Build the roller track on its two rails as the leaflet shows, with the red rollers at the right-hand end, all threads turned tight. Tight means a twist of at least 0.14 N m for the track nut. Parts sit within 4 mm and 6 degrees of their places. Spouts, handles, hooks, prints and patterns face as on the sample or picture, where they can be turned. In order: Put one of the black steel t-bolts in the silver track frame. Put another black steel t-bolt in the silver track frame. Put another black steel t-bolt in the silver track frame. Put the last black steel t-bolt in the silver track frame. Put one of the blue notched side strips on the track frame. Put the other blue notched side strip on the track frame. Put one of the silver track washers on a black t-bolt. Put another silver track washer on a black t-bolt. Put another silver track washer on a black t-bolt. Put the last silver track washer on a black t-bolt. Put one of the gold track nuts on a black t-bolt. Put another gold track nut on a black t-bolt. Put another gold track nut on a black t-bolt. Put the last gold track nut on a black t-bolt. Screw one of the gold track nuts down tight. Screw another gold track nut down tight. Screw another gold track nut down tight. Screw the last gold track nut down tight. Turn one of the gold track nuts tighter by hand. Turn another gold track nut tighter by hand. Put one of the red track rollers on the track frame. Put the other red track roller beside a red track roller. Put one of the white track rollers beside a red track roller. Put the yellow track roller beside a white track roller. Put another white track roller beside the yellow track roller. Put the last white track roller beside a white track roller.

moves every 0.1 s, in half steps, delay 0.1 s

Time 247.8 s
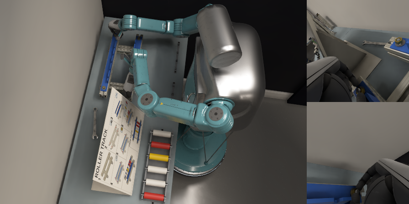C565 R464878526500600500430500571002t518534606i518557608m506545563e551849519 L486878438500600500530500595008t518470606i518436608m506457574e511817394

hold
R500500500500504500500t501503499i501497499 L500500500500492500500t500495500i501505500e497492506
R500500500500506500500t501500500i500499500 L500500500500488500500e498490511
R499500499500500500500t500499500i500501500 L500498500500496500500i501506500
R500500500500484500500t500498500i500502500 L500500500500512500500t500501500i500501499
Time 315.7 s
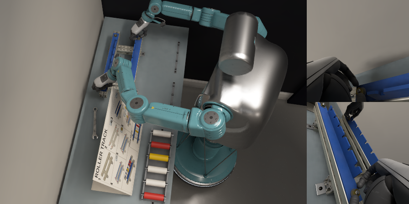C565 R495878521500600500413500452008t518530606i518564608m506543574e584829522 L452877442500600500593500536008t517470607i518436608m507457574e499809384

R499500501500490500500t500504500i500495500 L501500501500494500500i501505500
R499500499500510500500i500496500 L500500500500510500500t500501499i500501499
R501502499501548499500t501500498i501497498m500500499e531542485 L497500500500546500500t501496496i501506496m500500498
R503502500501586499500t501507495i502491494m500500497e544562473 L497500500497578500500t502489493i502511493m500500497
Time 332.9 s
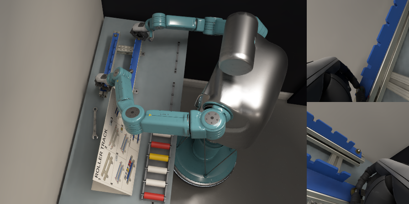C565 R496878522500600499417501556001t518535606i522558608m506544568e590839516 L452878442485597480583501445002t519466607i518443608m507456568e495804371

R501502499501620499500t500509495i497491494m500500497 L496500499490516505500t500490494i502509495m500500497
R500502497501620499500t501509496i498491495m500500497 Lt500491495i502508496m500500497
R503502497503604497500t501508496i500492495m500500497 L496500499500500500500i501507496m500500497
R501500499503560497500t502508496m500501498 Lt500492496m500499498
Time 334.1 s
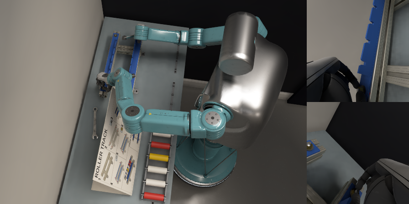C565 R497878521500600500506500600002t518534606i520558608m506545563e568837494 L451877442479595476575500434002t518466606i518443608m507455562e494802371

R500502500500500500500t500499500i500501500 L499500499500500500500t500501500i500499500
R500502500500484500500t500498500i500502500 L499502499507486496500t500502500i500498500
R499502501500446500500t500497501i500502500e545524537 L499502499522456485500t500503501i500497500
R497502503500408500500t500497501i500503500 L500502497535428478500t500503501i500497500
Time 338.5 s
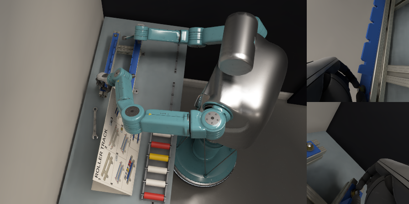C565 R496878521499600500502500600005t516532607i518559608m506545563e569836496 L451877442481595477577501437004t518468606i518441608m506456563e494802371

R500502503499394499500e580524569 L500500497537414480500t500503500e506522508
R500502500499386499500t500498500 L503500497534406487500t500500499i500498500m500500503
R499502499499382499500t501501500i500501500m500499504 L503502500523402496500i500499500m500500506
R497500500500382500500m500498507 L503502500511400500500i500499500m500500506e522518573
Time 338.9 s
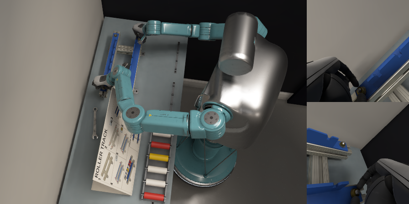C565 R496879522501600500432500574010t516528607i518563608m506545563e583841508 L452878442500600497600500495009t518471607i518437608m506456565e496807373

R497500500499388501500t501502500m500498507 L503500500503428500500t499500500m500500506
R496498502497392500500m500500506 L501498501499468501500t499500500m500500505
R497498500497394500500m500501504 L500500500499494501500m500501503
R496498499499398501500e471452525 L500500500m500500502
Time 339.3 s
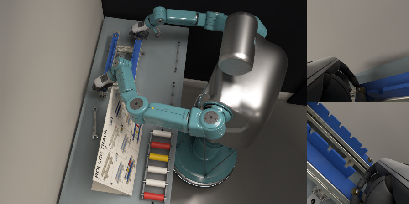C565 R495879522501600501400501501008t517530607i518563608m506543571e591835521 L453878442500600500593500536008t518470606i518436608m506456573e499809384

R496498499499412501500m500500502
R497496500499448501500
Rm500500501 Lm500500501
hold
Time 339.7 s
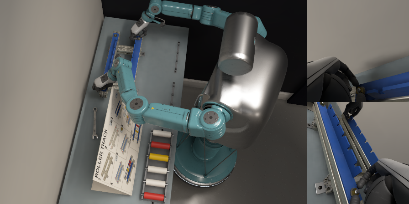C565 R495878521500600500412500452008t517531607i518563608m506543574e585827523 L453878442500600500593500536008t517470606i518436608m506456574e499809384

hold
R503502503500540500500 L499500501500490500500t500496500i500504500
R504502501499578499500 L500500500500482500500t500495500i500505500
R504500498499594501500 L503500500500492500500
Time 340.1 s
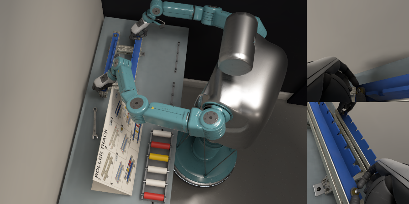C565 R495879522501600500405501470008t517531607i518563608m506543574e587828524 L452878442500600500592500540006t517468606i518438608m506457574e499810385

R501498499500590503500 L500500500500512500500t500501499i500501499
R500498500500558503500 L496502499500550500500t501495497i501506497m500500498
R499498501500522500500 L494500500497586500500t501488493i502512493m500500497
R499500501 L497498500487602502500t502484491i503515491m500500497e475476430
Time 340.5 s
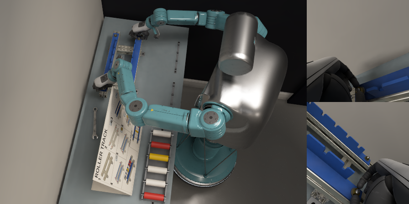C565 R496878522500600500402500520008t517531607i518563608m506543574e592834522 L453878442500600500598500519002t518466606i518442607m506457573e498809382

L497498503473604505500i503513492m500500497
L497498503462600514500t502484492i503513493m500500497
L497498503458590521500t501486492m500500497
L497498500474556517500t501487493i502512494m500500497e496480499
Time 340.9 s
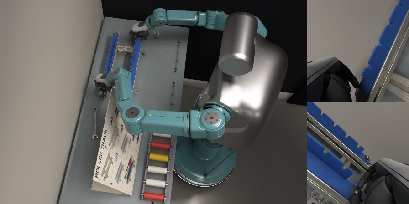C565 R496878522500600500402500521008t517531607i518563608m506543574e592834522 L452878442488597482585501448001t518466607i518442607m506457569e495805371

L497500500489522506500i502510494m500500497
Lt500489494i502509495m500500497
Li502508495m500500497
Lt500490495i502508496
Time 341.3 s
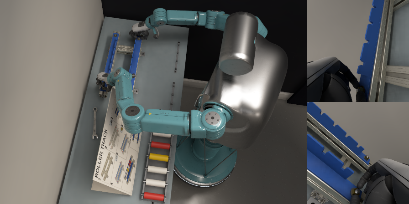C565 R496878522500600500402500521008t517531607i518563608m506543574e592834522 L452878442479595476575500434001t518466607i519443607m507457565e494802372

Lt500491495i501507496m500499498
Rt501505500i501495500 L499500499500502503500t500495497i500504498m500499500
L499500499497506503500t501500500i499500500m500500501
Lt500501500i500499500
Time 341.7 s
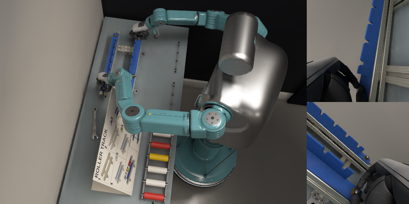C565 R496878522500600500402500521006t517531607i518562608m506543574e592834522 L452877442478595476575500433002t518466607i519443607m506456564e494802371

Rt500499499i500499499 L497500500501496499500t500502500i500498500
R500504500t500503497i500495497m500500499 L499502499514472491500t500503501i500497500
R500510500t501508495i501491495m500500497 L500502497530440479500t500504501i500497500
R500510500t501510495i502490495 L500502497539418479500t500503500e504522504
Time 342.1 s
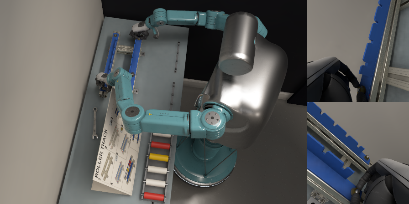C565 R496879522500600500402500521002t518534606i518558607m506543573e592834522 L452878442485597480582501443006t519469607i518440607m507456565e494803371

R501508499m500500497 L500500497536408487500t500500499i500497500m500501504
Rm500500497 L500500500527402495500t499499499i499498500m500500506
Rt501509496i501491496m500500497 L503502500514400499500m500500506e522522567
Rt501508497i501492497m500500497 L503502500503420500500m500499505
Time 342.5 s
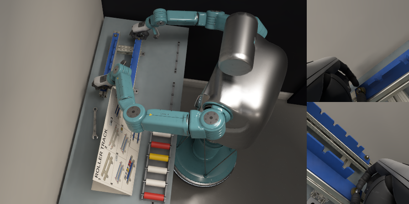C565 R496879522500600500402500521002t518534605i519558607m507543569e592834522 L452878442500600500600500509008t518470607i518437607m507457569e496808375

Rm500500497 L503500500500460500500m500500504
Rt501507497i501493497m500500497
Rm500500497 L499500501499500501500
Rt501506497i501494497
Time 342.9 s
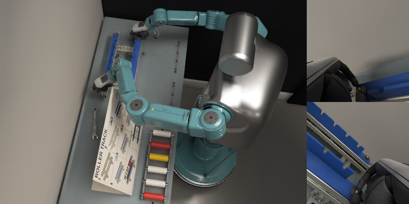C565 R496879522500600500402500521002t518534606i518558607m507543565e592834522 L453878442500600500594500535008t518470606i518437607m507457574e499810383

Rm500501498
Rt501510495i502490495m500501499 Lt500495500i501505500
Rt502516492i503485492
Rt502516491i503485491
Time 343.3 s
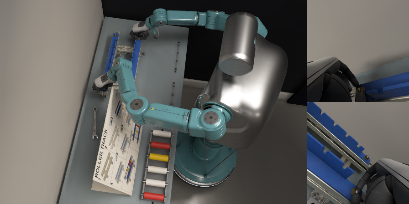C565 R496879522500600500402500521002t518534606i519558607m507544563e592834522 L453878442500600500594500535004t518468607i518439608m507457574e499810384

Rt502517491i503484491 Lt500499500i500503500
Lt501497497i501505497m500500499
Lt501490494i502511494m500500497
Lt502486492i503513492
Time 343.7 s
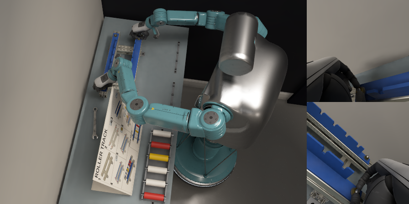C565 R496879522500600500402500521002t518534606i519558607m507544563e592834522 L453878442500600500594500535001t518466606i519442607m507457573e499810384

Lt501487493i502512493m500500497
R501508499500506500500 L500500500500496500500t501486493m500500497
R501508499500514500500 L500502500500488500500t501488493i502512494m500500497
R501506499499522499500 Lt501489494i502511495m500500497
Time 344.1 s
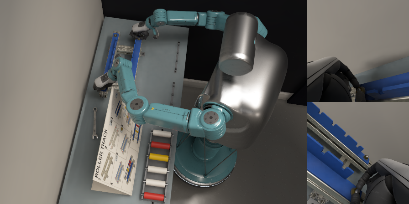C565 R496879522499600500403499524002t518534606i519558607m507544563e592834522 L453878442500600500593500537001t518466606i518442607m507457569e499810384

R501506499499526499500 L499502501500500500500i502510495m500500497
R501506499500526497500 L499502501500530500500t501490495i502509495m500500497
R501508499501524499500 L496502502499570499500t501491495m500500497e476484434
R501508499500526500500 L497502500492596500500i501508496
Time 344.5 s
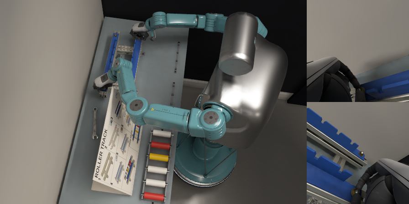C565 R496879522500600500408500540002t516534606i519558608m507544563e591836520 L453878442500600500597500525001t518466607i519443608m507457566e499810383

R501508499499526499500 L497502500479602502500t500492496m500499498
R501508499499526499500 L497500503468600508500i501507496e488474469
R501508499499526499500 L499500504458596519500m500499499
R501508499501526499500 L499500504465574520500m500499499
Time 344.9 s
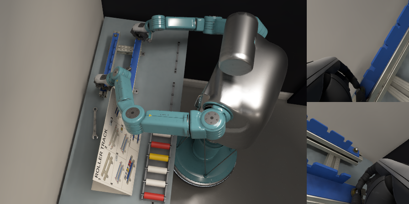C565 R496879522499600500417500556002t516534606i519558608m507544563e589838517 L452878442491598484589501454002t518466607i518443608m507456563e495805372

R501508499501526499500 L497500500482536511500t500493496
R501508499499526499500
R501508499499526499500
R501508499499526499500 L497500500500500500500i501506497
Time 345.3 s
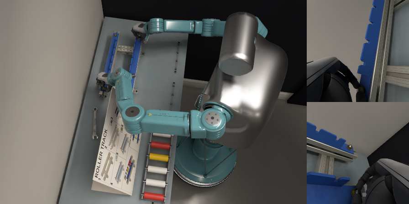C565 R496879522499600500429500570002t516534606i519558608m507544563e587839513 L452877442479595476575500434002t518466606i518443608m507455563e494803371

R501508499500526497500
R501508499501528499500t506517490m500501499
R501508499500528500500
R501508499499526499500
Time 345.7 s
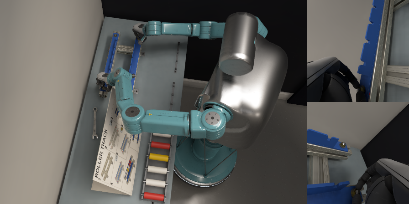C565 R496878521500600500441499581002t514534606i519558608m507545563e583840510 L451877442479595476575500434002t519466606i518443608m507455563e494803371

R501508499499526499500
R501508499500526500500
R500508497501526499500
R499508499500522497500
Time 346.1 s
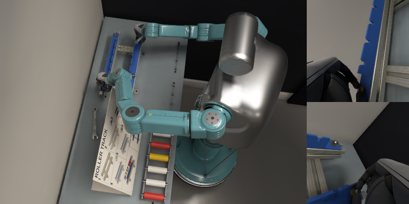C565 R496878522499600500458500591003t514534606i519558608m507545562e580840506 L451877442479595476575500434002t518466606i518443608m507455563e494803371

Lt499494497i501505497
Lt499495497
Lt499497499i501503499
Lm500500501
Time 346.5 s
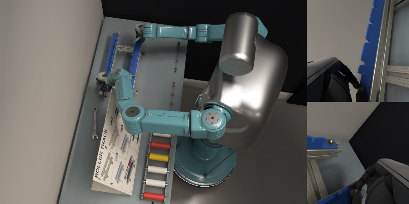C565 R497878522500600500465500594002t514534606i519558608m507545562e578840504 L451877442479595476575500434002t518466606i518443608m507455563e494803371

R499506499500500500500t504509495i501491495 L499502501499502501500t499499499i500501499
R499502499500498500500t501500500i500499500 L500502500497506503500t501500500i499500500m500500499
R497500497500496500500t500499500i500501500 L500502500499504501500t500501500i499499500m500500499
R497500497500494500500t500498500i501502500 L499502499503496497500t501502500i500498500
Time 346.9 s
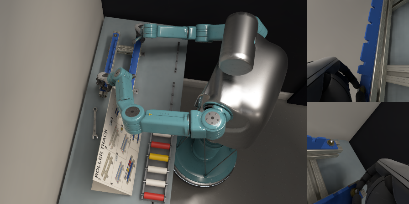C565 R497878522499600500464500593003t514534607i519558608m507545562e578840505 L451877442477594476573500432003t518467607i518442608m507455563e494803371

R499500499500492500500t500497501i500503500 L499502499514472488500t500503500i500497500
R499500499500488500500t500496501i500503500e508496515 L499502499529440481500t500503500i500497500e503512503
R500500500500486500500t500497500 L500502497537418480500t500503500i500497500
Rt500499499 L503502497538408486500m500500501
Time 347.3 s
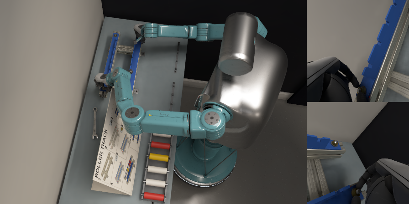C565 R496878521499600500457500590008t514530607i519562608m507545562e580840506 L452878442492599485590501457008t518470606i518439608m507455562e495804371

R500500500t501500499i499502499m500499505 L501502499527402495500t499500500i500498500m500501504e514522538
Rt502501500i499501500m500498507 L503502500514400499500i499498500m500501506
Rt503501500i499501500m500499508 L504500501504420501500m500500506
Rm500500506 L504500501499460501500t500499500m500500506
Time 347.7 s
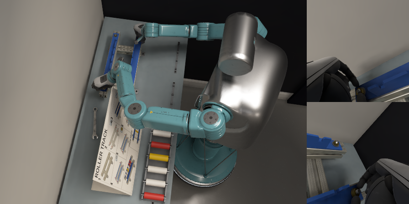C565 R496878521499600500455500590008t515530606i518563608m507544568e580840507 L452878442500600501597500526009t518471606i518437608m507456567e497809379

Rm500500505 Lm500500505
Rm500500502 Lm500501504
Rm500500502 Lm500500502
R499502501500478500500 L500500500500496500500t500495500i501505500m500500502
